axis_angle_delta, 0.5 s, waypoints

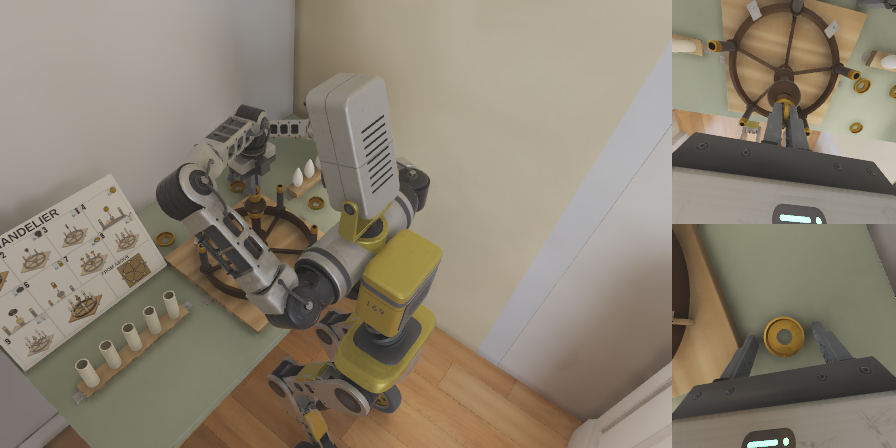R 621 -169 18, 9 47 -88, 98 -17 1, 76. L 370 0 281, 0 0 -100, -4 -100 0, 7. Base. Camera -284 627 1147, 36 -57 -74, -79 -61 8

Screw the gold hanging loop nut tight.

right position: 0.0 0.0 -0.1
left position: 0.1 0.0 0.0; rotation: 0.00 0.00 -1.00 63.6; gripper: 0.0
base: 0.0 0.0 0.0
